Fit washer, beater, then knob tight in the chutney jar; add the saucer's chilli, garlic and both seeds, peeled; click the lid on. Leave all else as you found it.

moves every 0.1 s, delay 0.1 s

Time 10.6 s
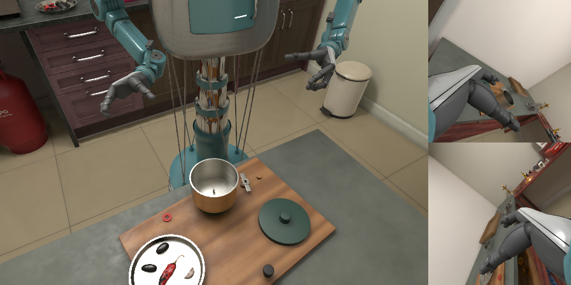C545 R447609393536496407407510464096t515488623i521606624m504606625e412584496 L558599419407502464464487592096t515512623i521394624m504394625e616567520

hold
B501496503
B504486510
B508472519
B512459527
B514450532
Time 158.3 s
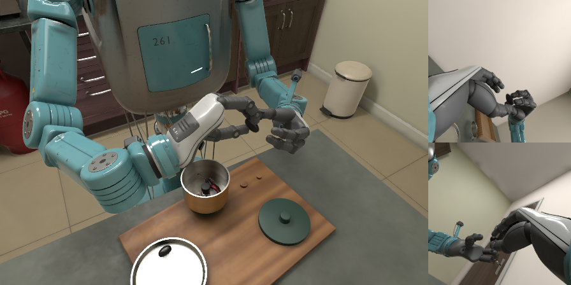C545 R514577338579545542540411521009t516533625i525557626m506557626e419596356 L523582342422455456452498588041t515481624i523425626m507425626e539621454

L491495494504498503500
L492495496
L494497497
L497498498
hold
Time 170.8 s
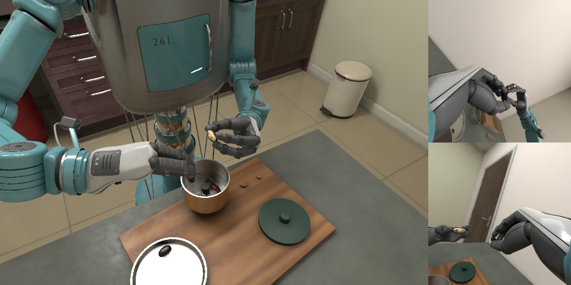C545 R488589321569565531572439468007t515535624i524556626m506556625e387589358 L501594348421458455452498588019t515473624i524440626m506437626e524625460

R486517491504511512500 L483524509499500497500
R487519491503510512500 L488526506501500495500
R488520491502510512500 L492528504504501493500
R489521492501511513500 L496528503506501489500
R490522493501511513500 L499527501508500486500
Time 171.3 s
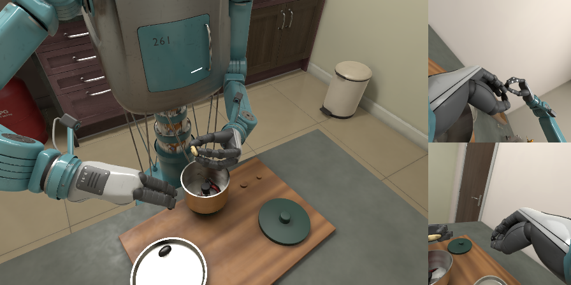C545 R480600316558578523576458450007t515535624i524556626m506556625e378582359 L493609352417467455453499588019t515473624i524440626m506437626e516626466

R491523494500511513500 L501524500508500485500
R492525495499511513500 L501521500508500486500
R493522495499510512500 L501515500507500487500
R494519496499508511500 L500510501506501488500
R495519496499508510500 L500507500506501489500e522495497
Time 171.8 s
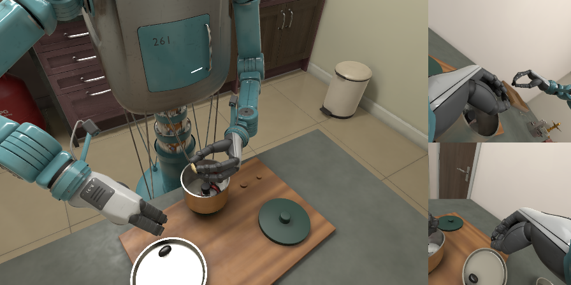C545 R475612313542590513572475436007t515535624i524556626m506556625e375577358 L493621352412496452452500588019t515473624i524440626m506437626e532625467

R494522495498509511500 L500508500507500487500
R492525494498511513500 L499510500508500485500
R492527494498512514500 L500510500509499484500
R493527493498511514500 L501508499509499484500
R493528493498511514500 L500507499509500483500
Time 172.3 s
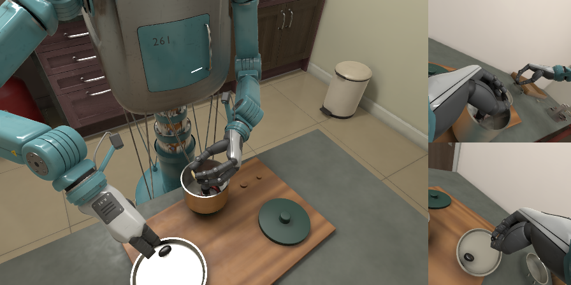C545 R470626309522597504563489423007t515535624i524556626m506556625e378580358 L493627352415525454453500588019t515473624i524440626m506437626e530626467

R493529494499511514500e516509496 L499504499509500483500
R494530495499510512500e516509497 L500503499509500484500
R495529496498507509500 L499503499509500484500
R497529498499504506500 L498503499508500484500e501498486
R498527499 L498502499508500484500e510497483
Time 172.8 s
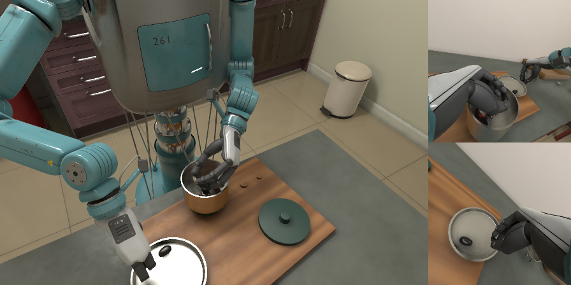C545 R466642306501600500551499414007t515535624i524556626m506556625e386586356 L493630352427557461452499588019t515473624i524440626m506437626e522625463

R500524500500501501500 L499502499509501484500e513496481
R500518500 L499500499509501484500e513494478
R500509500 L498499499509500484500e514492476
Rt500504499i500498499 L498499499509500484500e514490474
L499499499509500484500e511488474
